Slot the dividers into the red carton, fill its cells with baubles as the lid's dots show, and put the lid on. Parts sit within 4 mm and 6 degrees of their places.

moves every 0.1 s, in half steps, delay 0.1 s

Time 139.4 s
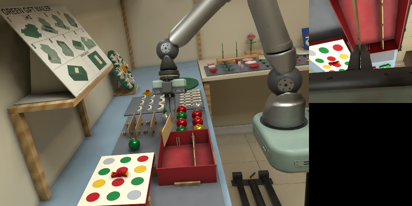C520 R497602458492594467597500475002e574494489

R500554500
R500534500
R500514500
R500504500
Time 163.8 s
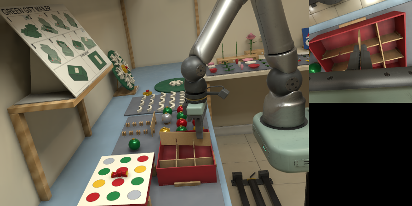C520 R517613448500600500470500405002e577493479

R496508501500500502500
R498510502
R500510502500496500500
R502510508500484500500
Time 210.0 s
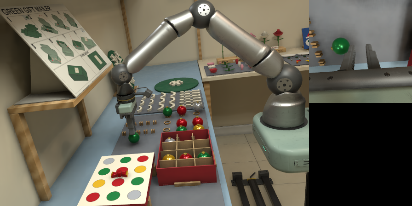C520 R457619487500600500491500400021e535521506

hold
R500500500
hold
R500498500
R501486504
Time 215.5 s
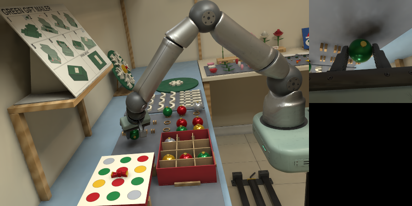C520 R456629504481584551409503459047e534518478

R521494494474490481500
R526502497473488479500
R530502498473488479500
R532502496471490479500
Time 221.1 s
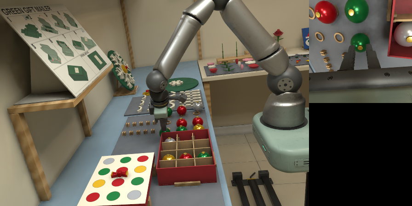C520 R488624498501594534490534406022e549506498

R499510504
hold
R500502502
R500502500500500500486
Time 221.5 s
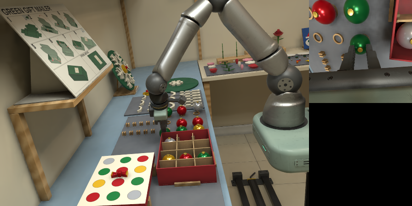C520 R487626499501594534490534406022e549507498

R500500500
hold
hold
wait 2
R500494502496500499500
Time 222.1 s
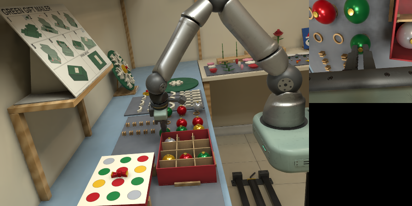C520 R487626499501594534490534406009e549507498

R500482502490500500500
R500464502480500502500
R502448500472500501500
R503440493467500500500
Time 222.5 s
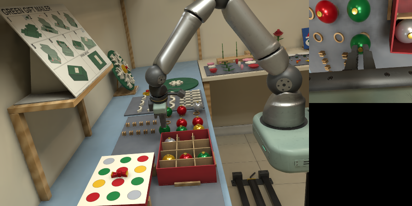C520 R488618499501598520490520403009e556503502

R506442476467500500500
R511452451474500501500
R516464426484500501500
R519482409492500500500
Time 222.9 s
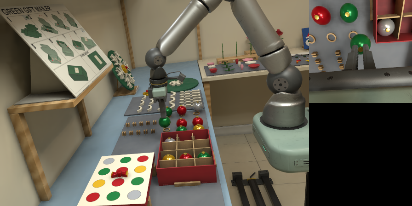C520 R490608489500600501490501400009e564499503

R520496402e501496475
R519502400e495498476
R521500400
R521500400
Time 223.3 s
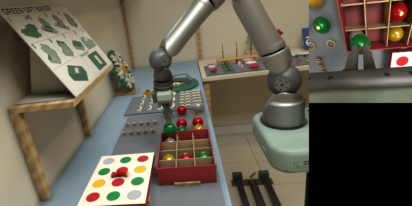C520 R494607467500600500490500400009e564498496

R521502400
R519502400
R520502402
R518502407
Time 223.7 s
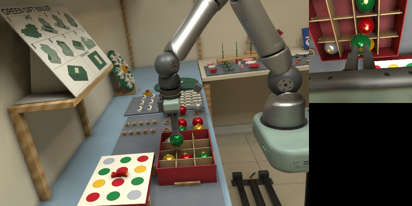C520 R499607446500600500490500400009e561499489

R518502415
R512500438
R509500462
R503500483
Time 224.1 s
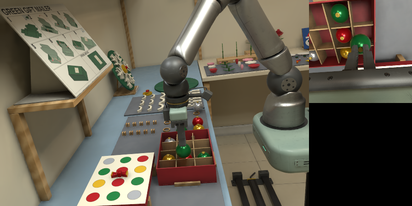C520 R502608431500600500490500400009e558501484

hold
hold
R500510500e491504506
R500522500
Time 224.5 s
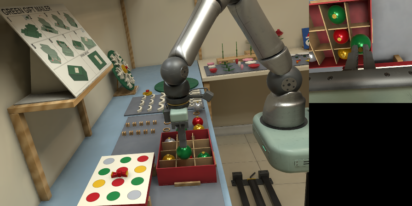C520 R502608431500600500490500400009e557501484

R500538500
R502550500
R500552500
R500548500
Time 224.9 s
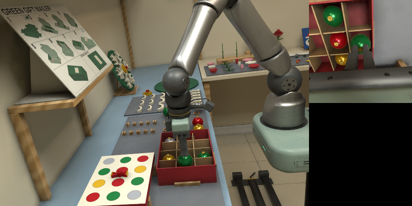C520 R502618431500600500490500400009e551504483

R500538500
R500526500
R500514500
R500506500500500500512
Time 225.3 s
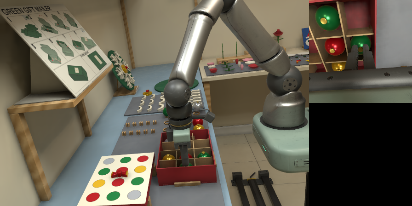C520 R502624431500600500490500400009e548507482

hold
R500500500
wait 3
R500486500
R501472504
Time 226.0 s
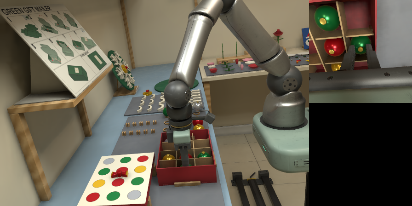C520 R502624431500600500490500400021e548506482

R507460525
R514456548
R521470573
R524490593e554474538
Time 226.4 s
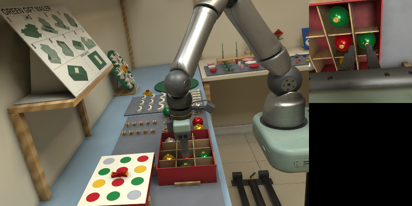C520 R504616438500600500490500400021e558500487

R526498601e552478537
R528500601
R527500599
R526500601
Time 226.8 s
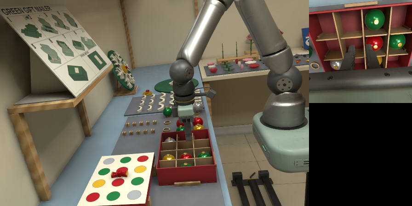C520 R510615460500600500490500400021e570496493

R526498601
R528498601
R528500601
R526500601
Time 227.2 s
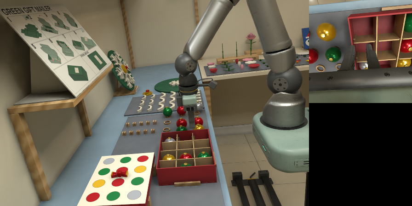C520 R516615482500600500490500400021e580493494

R528498601
R527498599
R524500591
R520502582
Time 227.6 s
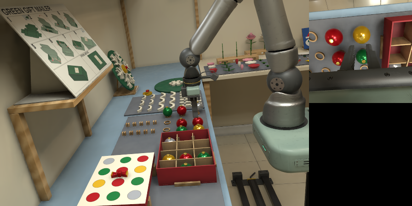C520 R522615504500600499490499400021e585492496

R516510560
R510518539
R506524521
R504526507
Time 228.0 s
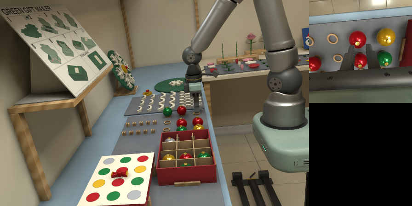C520 R525618516500600500490500400021e584493500

R500516502
hold
hold
hold
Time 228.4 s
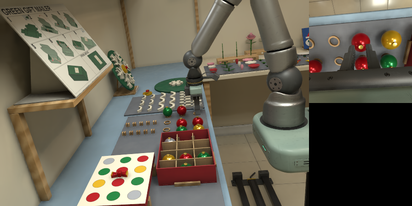C520 R525621516500600500490500400021e582493502

R498508498
R496516499e490508522
R496522501e487508525
R498520500
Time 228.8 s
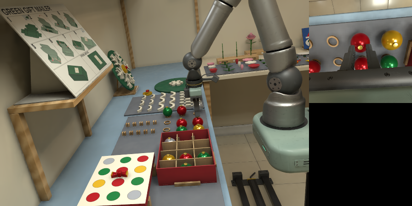C520 R524624516500600500490500401021e580495505

R498514498
R500506500
hold
R500500500500500500487
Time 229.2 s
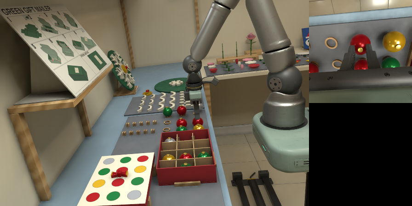C520 R524625516500600500490500400021e579495506

hold
hold
hold
hold
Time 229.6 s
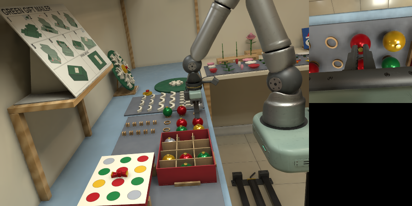C520 R524625516500600500490500400009e579495506

R502502500500500500497
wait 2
R500490500
R502476498
R501450494
R499432486
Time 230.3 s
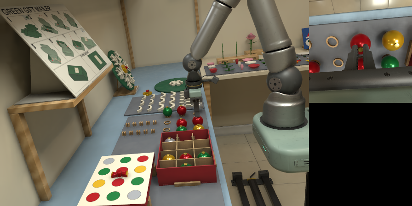C520 R524622516500600500490500400009e583493502

R497430462
R494442436
R492466416
R492488408
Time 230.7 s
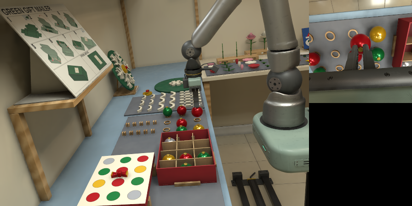C520 R523608506500600500490500400009e591491488

R494500405
R494502405
R492502410
R492502420
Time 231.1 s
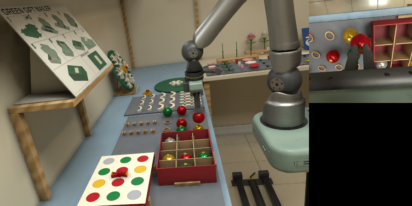C520 R522607485500600500490500400009e591490485

R495502442
R497502466
R499500484
hold
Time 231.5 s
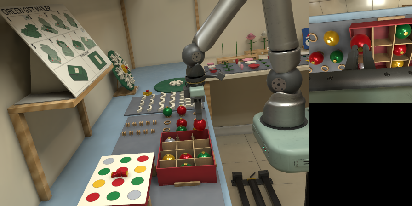C520 R521608474500600500490500400009e589491485

hold
hold
R500510500
R500522500
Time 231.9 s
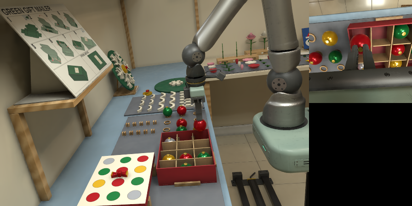C520 R521608473500600500490500401009e589491486

R500538500
R500550500
R500552500e449514541
R500546500
